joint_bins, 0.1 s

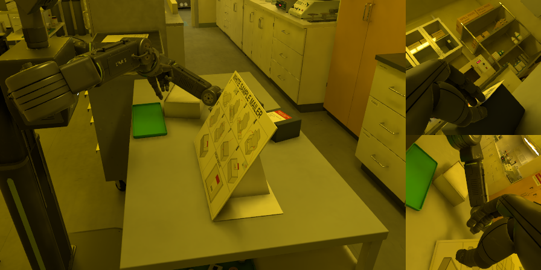R joints 138 65 -120 130 110 -42 -13, 418 -131 242, 24 7 -97, 32 94 15, 34, tips 13 16 105, 19 63 105, 6 63 105, -8 34 55, -18 33 50. L joints 82 6 -115 43 108 19 -4, 767 -35 80, 62 -42 -67, -56 37 -74, 6, tips 13 -27 105, 20 -45 106, 5 -48 106, -8 -34 56, -17 -33 50. Torso joints 695. Base. Camera 397 -1097 621, 13 86 -49, 99 -16 -2

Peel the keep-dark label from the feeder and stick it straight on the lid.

128 128 128 128 128 128 128 108 128 128 128 128 128 128 128 128 128 128 128 128 128 128 128 128 128 128 128 127 128 129 0 128 128 128 128 128 128 128 128 128 128 128 127 128 128 128 128 128 128 128
